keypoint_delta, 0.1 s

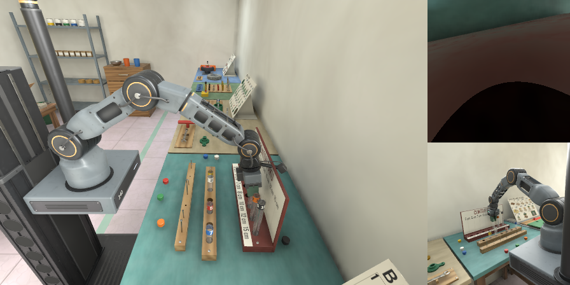R 147 495 534, 17 99 0, 1 0 -100, 21. Base. Camera 1388, 1 50 87, 100 -2 0

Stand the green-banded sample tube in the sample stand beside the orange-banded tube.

R500500500500500515500500485
